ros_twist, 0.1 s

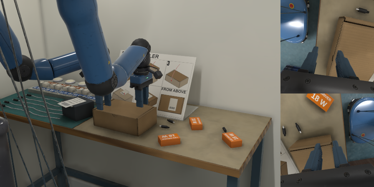R 512 -148 152, 0 0 -100, -100 1 0, 28. L 478 21 125, 0 0 -100, 100 -1 0, 44. Base. Camera -655 -869 670, 80 50 -33, 52 -85 -3

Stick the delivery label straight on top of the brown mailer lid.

right_twist: {linear: {x: -0.002, y: 0.004, z: 0.002}, angular: {x: 0.00, y: 0.00, z: 0.00}}
right_gripper: {position: 0.028}
left_twist: {linear: {x: 0.000, y: 0.000, z: 0.000}, angular: {x: 0.00, y: 0.00, z: 0.00}}
left_gripper: {position: 0.044}
cmd_vel: {linear: {x: -0.058, y: 0.080}, angular: {z: -0.01}}
